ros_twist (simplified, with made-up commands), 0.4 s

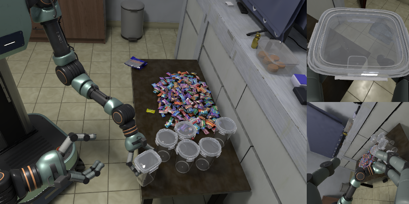R 613 2 817, 26 96 -12, 46 -23 -86, 66, tips 0 -42 142, 12 41 143, -12 41 143. L 644 214 511, 69 -16 -71, -23 -97 0, 68, tips 0 45 145, 12 -41 146, -12 -40 146. Camera 935 -230 1383, -40 60 -69, 78 62 9

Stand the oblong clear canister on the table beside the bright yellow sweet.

right_twist: {linear: {x: -0.001, y: -0.001, z: 0.001}, angular: {x: 0.00, y: 0.00, z: 0.00}}
right_gripper: {position: 0.066}
right_thumb: {thumb_x: 0.000, thumb_y: 0.000, thumb_z: 0.000}
right_index: {index_x: 0.000, index_y: 0.000, index_z: 0.000}
right_middle: {middle_x: 0.000, middle_y: 0.000, middle_z: 0.000}
left_twist: {linear: {x: -0.224, y: 0.053, z: 0.025}, angular: {x: 0.01, y: 0.00, z: -0.02}}
left_gripper: {position: 0.054}
left_thumb: {thumb_x: 0.000, thumb_y: 0.000, thumb_z: 0.000}
left_index: {index_x: 0.000, index_y: 0.000, index_z: 0.000}
left_middle: {middle_x: 0.000, middle_y: 0.000, middle_z: 0.000}
